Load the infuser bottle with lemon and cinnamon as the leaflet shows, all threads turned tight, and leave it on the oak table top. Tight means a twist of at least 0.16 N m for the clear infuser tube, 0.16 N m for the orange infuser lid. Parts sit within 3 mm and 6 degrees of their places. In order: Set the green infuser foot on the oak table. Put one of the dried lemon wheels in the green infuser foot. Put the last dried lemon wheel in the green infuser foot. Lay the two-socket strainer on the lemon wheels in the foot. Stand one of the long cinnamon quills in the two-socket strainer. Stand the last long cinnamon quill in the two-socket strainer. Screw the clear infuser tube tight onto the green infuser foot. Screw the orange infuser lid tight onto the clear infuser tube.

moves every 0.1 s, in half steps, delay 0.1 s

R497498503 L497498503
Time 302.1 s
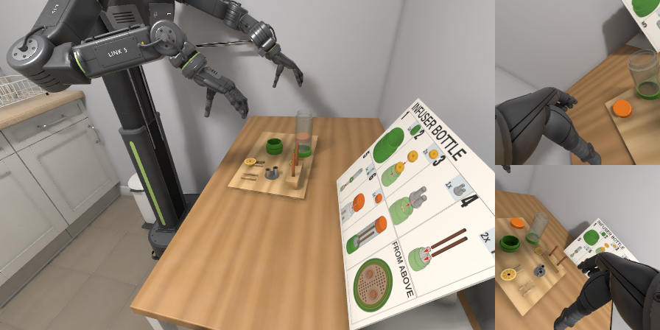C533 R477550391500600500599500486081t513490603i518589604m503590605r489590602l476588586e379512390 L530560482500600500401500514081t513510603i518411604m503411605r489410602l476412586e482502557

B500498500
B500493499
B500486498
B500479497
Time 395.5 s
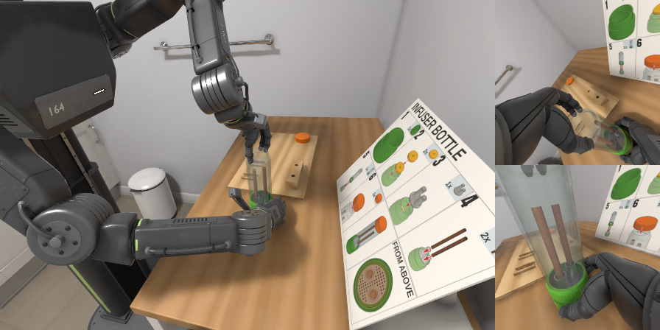C533 R496609365470565570592500540056t513504605i519573605m505572605r491536547l481536542e417564315 L496567368499600503446502416045t512492605i520436605m505434605r491464547l482465542e465478404

L499498501494532497500t505466492m500519493e510494528
L499498501494560497500
L500500500496584499500
L499500499497610500500e518488575
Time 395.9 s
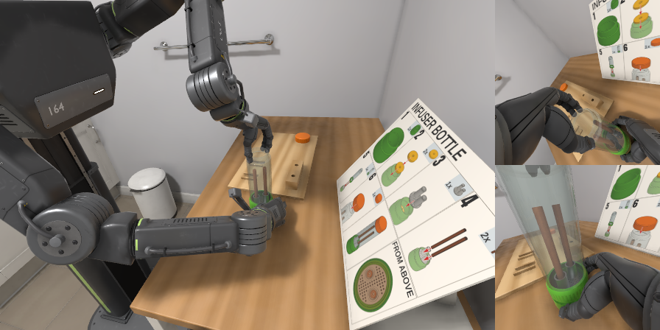C533 R497609365470565570592500540056t513504605i519573605m505572605r491536547l481536542e417564315 L496567368500600501431501428045t514492605i520436605m505434605r491464547l482465542e466477407

L496500496499630501500e533518613
L494500497499642501500e539542645
L494500497499646501500t501466491e534560662
L496500499497648500500e520558655
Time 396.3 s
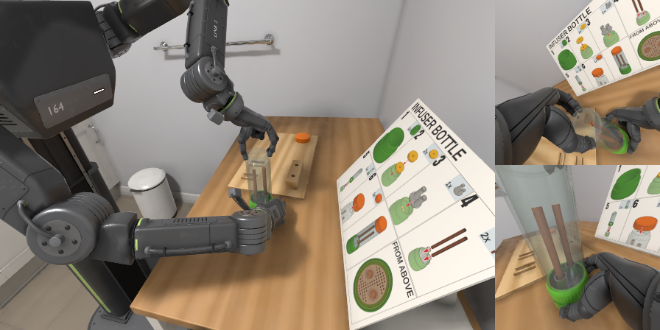C533 R496609365470565570592500540056t512504605i519573605m505572605r491536547l481536542e417564315 L496567367499600501401500488045t514492605i520436605m505434605r491464547l482465542e470477422

L493502499497648500500e506550640
L492502500499650501500e497544621
L490502502499646501500e492528590
L493502502497630503500e493502544
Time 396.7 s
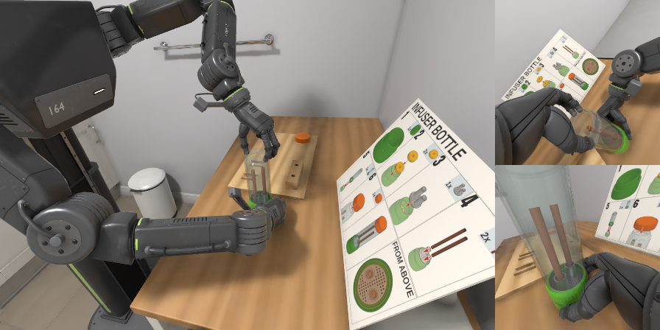C533 R496609365470565570592500540056t512503604i520572605m505571605r491536547l481536542e417564315 L495567366500600502423499564045t513492604i520435605m505433605r491464547l482465542e472485444

L497502503496610502500e495500520
L500502500497594500500
L500502500500592500500
L497502500501604501500
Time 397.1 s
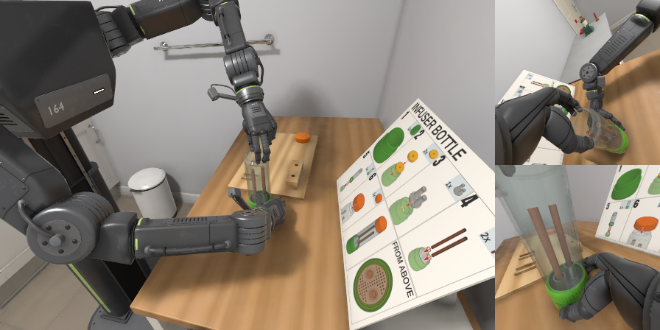C533 R496609365470565570592500540056t512503604i520572605m505571605r491536547l481536542e417564315 L495567367501600501474500596045t512491604i520435605m505433605r491464547l482465542e471486451

L495500503500620503500
L493502505499634504500e513598461
L493502505499638504500e516570425
L493502505499624504500e516544410
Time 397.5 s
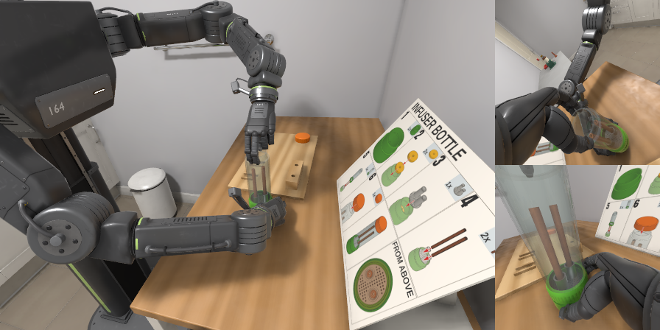C533 R496609366470565570592500540056t512503605i520572605m505571605r491536547l481536542e417564315 L495567367502600501536499593045t512491604i520435605m505433605r491464547l482465542e473502452

L495500503500598503500
L496500502500562503500
hold
hold
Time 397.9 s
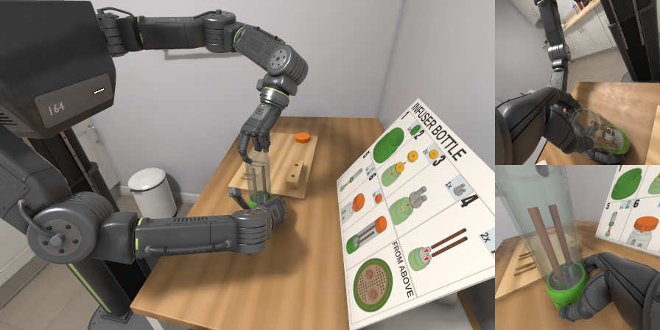C533 R496609366469565570592500540056t513503605i520572605m505571605r491536547l481536542e418564315 L495567367500600499577501564045t512491604i520435605m505433605r491464547l482465542e475508441

Rm500485498 L496500502503504500500
hold
hold
Lt502478497i499512498m500514496
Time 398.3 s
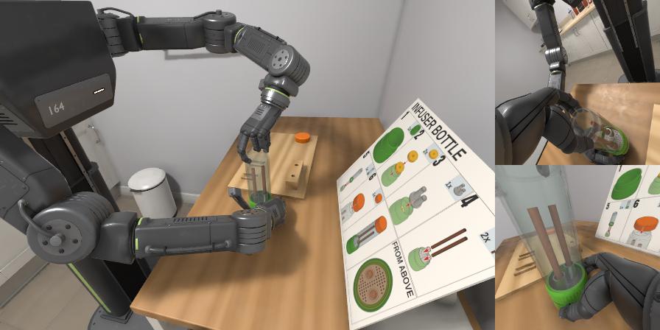C533 R496609366470565570592500540056t513503605i520572605m505571605r491536547l481536542e417564315 L494567367500600499579500561045t512491604i520435605m505433605r491464547l482465542e475508439

Lt501495500i500503500m500503500
L497500500500496500500t500501500i500499500m500499500
L497498500500490500500t500501500i500498500m500498500
L499498499500478500500t500501500i500498500m500497500
L499498499500460500500t501502500i500498500m500497500
L500498497501428499500t501506500i500494500m500493500r500500501l500500501e494484551
